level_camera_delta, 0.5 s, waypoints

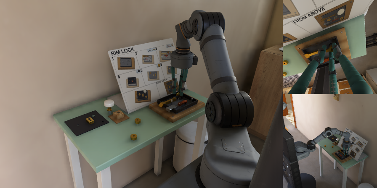R 191 494 968, 0 100 0, 48 0 88, 26. Base. Camera 558, 1 47 88, 100 -1 0

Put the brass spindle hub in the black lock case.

R499506500501499500497 B500501500
